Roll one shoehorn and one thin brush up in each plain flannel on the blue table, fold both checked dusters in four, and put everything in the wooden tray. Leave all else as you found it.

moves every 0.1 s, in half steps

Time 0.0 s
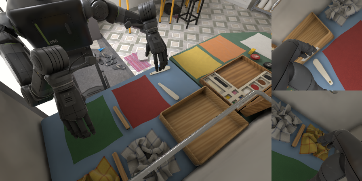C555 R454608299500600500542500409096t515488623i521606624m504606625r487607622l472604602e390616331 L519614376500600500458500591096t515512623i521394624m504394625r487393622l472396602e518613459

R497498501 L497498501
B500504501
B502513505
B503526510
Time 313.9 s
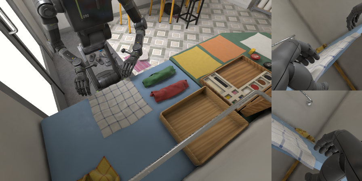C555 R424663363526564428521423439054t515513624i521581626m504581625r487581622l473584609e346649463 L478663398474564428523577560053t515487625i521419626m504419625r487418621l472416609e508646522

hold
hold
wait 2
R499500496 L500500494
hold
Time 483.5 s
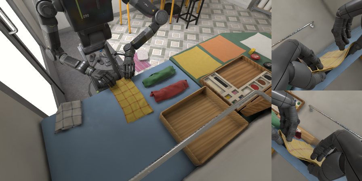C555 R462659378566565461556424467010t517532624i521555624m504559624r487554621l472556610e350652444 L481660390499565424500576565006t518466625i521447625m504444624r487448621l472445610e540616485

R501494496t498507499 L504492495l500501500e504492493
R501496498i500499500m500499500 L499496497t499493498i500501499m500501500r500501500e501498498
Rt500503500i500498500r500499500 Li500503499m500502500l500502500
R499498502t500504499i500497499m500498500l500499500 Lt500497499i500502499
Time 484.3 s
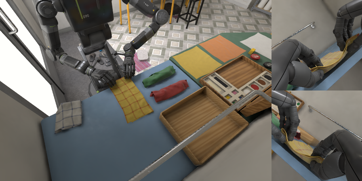C555 R462659377566564461555423468000t515540623i521554625m504556624r487552621l472554610e351652444 L482659390499564423500577564000t516460623i521445625m504444625r487449621l472448610e541615485

Rt501508497i499493498m500497499r500498500l500498500
R500498500t501509497
hold
Ri500493497r500499500
Rl500499500
Rt501510497
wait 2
Ri499492497m500497499
Rr500499500 B497500500
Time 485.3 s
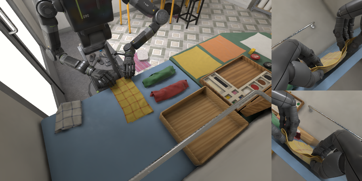C555 R462659378566564461555423468000t516541623i521554625m504555624r487550621l473551610e351652444 L482659390499564423500577564000t516460623i521445625m504444625r487449621l472448610e541615485

B488500501
Ri499491497 B476500501
B470500501
B476500501
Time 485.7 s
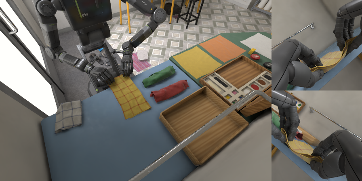C555 R458659385566564461556423468000t516540623i521554625m504554624r487549621l473551610e346652451 L478659397499564423500577564000t516460623i521445625m504444625r487449621l472448610e536615492

Rt501510496l500499500
hold
hold
hold
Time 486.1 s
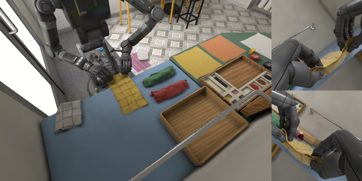C555 R456659387566564461556423468000t516540623i521554625m504554624r487549621l473551610e345652453 L476659400500564423500577564000t516460623i521445625m504444625r487449621l472448610e535615494

hold
hold
hold
hold
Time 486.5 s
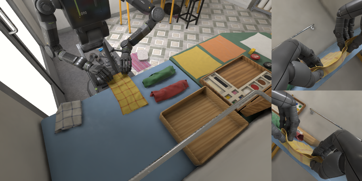C555 R456659387566564461556423468000t516540623i521554625m504554624r487549621l473550610e345652453 L476659400500564423500577564000t516460623i521445625m504444625r487449621l472448610e535615495

hold
R500492500 L500490500
R497482501501500503500 L497480501502500501500
R495470502503498503500 L497472501504502499500
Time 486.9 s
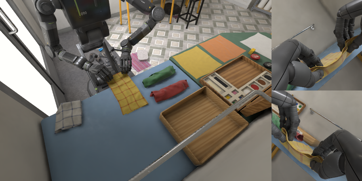C555 R456657387566565462556424468000t516540623i521554625m504554624r487549621l473550610e345652454 L476657400500565424500576565000t516460623i521445625m504444625r487449621l472448610e535614495

R495466502502498505500 L497468503506502500500
R496464501502498505500 L497464503506502500500
R497464503504498506500 L495462502506502500500
R497464503504498506500 L495464502507502498500e511472491
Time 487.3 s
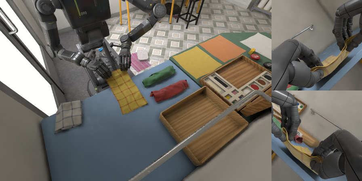C555 R455650388564568464559427467000t516540623i521554625m504554624r487549621l473550610e346652454 L475650400498568427501573568000t516460623i521445625m504444625r487449621l472448610e538610495

R494464504504498506500 L497464503507502498500e511470491
R494466504504498508500 L496466505509500499500e511472493
R494466504504498508500 L494464504508500501500e509472492
R494464504504498508500 L494464504508502501500
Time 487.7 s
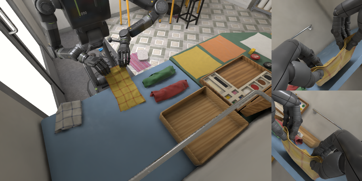C555 R454643389561572467563431466000t516540623i521554625m504554624r487549621l473550610e349653453 L474643402498572431502569572000t516460623i521445625m504444625r487449621l472448610e540604493

R494466506504498508500 L494466504509502499500
R494464506506498508500 L494466506511502499500
R494466506505498510500 L493466508511502499500
R496468507505496510500 L494466506511502499500
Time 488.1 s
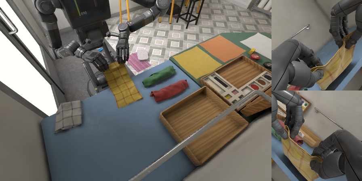C555 R453637391557577470568436464000t516540623i521554625m504553624r487549621l473550610e352654449 L473636403497577436503564577000t516460624i521445625m504444625r487449621l472448610e542598492

R496472507506496508500 L496470507511500499500
R494478504504498508500 L496478505509500499500
R495484502502498505500 L496484505506500500500
R497490501
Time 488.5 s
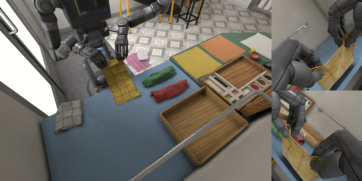C555 R452632392553581474572441464000t516540623i521554625m504553624r487549621l473550610e354654444 L472632405497581441503559581000t516460624i521445625m504444625r487449621l472448610e543593491

hold
L500498500
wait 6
R498496499 L497496501
R497494501 L497492501
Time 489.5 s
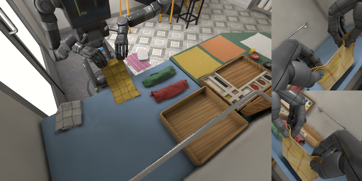C555 R452632392553581474572441464000t516540623i521554625m504553624r487549621l473550610e355654443 L472632405497581441503559581000t516460624i521445625m504444625r487449621l472448610e543593491

R497490501 L497488503e502486494
R499490502 L499486504e503486497
R499490502 L499486504
R499492504 L499486504
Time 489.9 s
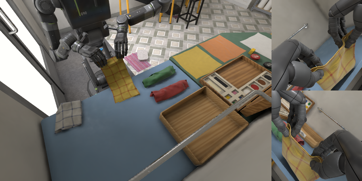C555 R452630392553581474572441464000t516540623i521554625m504553624r487549621l473550610e355654442 L472629405497581441503559581000t516460624i521445625m504444625r487449621l472448610e543591490

R497492503 L496486505
R497492501 L496488505
L499492504
R500494500 L500492500
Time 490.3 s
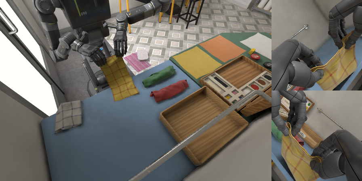C555 R451629393553581474572441464000t516540623i521554625m504553624r487549621l473550610e356654442 L471627406497581441503559581000t516460624i521445625m504444625r487449621l472448610e543590490

hold
hold
hold
R503498492502502505500 L503500492504502499500
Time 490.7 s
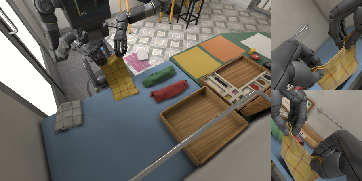C555 R451628393553581474572441464000t516540623i521554625m504553624r487549621l473550610e356654442 L471626406497581441503559581000t516460624i521445625m504444625r487449621l472448610e543589490

R507498486504502512500 L508500484511502499500
R513498479509502518500 L515500474517500500500
R517498474510502520500e554492447 L517500468519500500500
R518498472512502521500 L517500468520502498500t500495498i499504499m500501499
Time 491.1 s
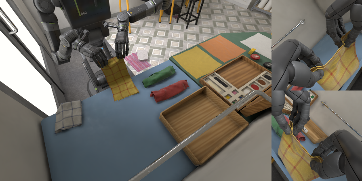C555 R454628389543587477578451460000t516540623i521554625m504553624r487549621l473550610e365653433 L474627402497586450504550586000t516460624i521445625m504444625r487449621l472448610e543584487

R515498474512502521500 L517500470520504498500t500494498i499505499m500502499e494452479
R515498475512502521500e533476433 L517502470520502498500t500492497
R514498477512502521500e523468427 L517504470520502498500t500491497i500506498
R512500477512502521500e525468434 L516506472520502496500t500489496i500507497m500502499
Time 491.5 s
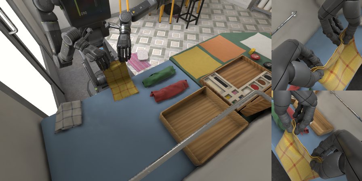C555 R457629384529594485583467456000t516540623i521554625m504553624r487549621l473550610e373648420 L477628396497593463506537593000t516459623i521445625m504445625r487449621l472448610e542575483

R512500479512502521500 L515506474518504496500m500503499
R512502479512502519500 L515510474518504496500t500489496r500501500
R512506483512504519500e523470457 L515514475519506494500
R510512482514504520500e512468453 L512518477520506492500
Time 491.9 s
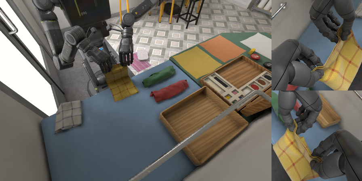C555 R459630380515599493586484452000t516540623i521554626m504553624r487549621l473550610e380642410 L481631390498597476510524597000t516459623i522445625m504446624r487450621l472448610e539567477

R508516482515504518500e515470463 L512522477520506492500
R508520484515504518500 L512528479518506491500
R508522484515502518500 L514528477517506493500
R508522484518502517500e515478475 L515528480516504495500
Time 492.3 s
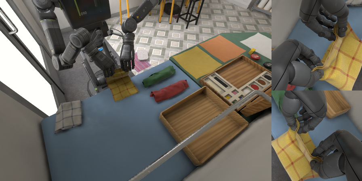C555 R461634377501600504586501449000t516541623i521554626m504553624r487549621l473550610e384637404 L483636386502599489515511598000t517459623i522444625m504446625r487450621l472448610e535562470

R510524482518502517500e508472469 L516526478515502494500
R509526480518502517500e512474472 L516526478515502499500
R510526478518500515500e520476479 L516526478516500503500
R512526477519500513500e519472477 L518526479517500506500
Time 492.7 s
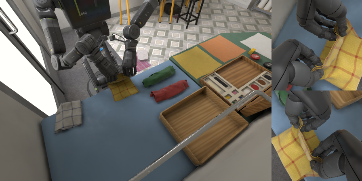C555 R464640373490598517584518449000t516541623i521555626m504553624r487549621l473550610e387632399 L486641381501600500516500599000t517458623i522444625m504446624r487450621l472448610e530561464

R513526475521500513500e514464471 L518526479516500508500
R512528472521500513500e513460468 L515526480514500509500
R512530470521500512500e516462472 L515526480511500510500
R512530472520500509500e522466480 L517530482510500508500
